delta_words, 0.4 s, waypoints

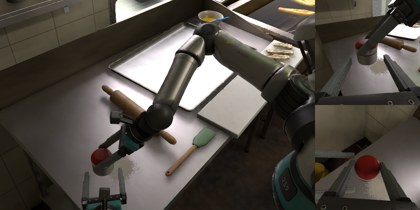R -144 703 560, -70 71 0, 0 -1 100, 60. L -135 727 515, -16 21 96, 99 -1 17, 80. Camera 843, 1 67 74, 100 -2 0

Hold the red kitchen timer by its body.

R right 0 close 16 L left 8 down 9 away 42 tipaway 0 close 6
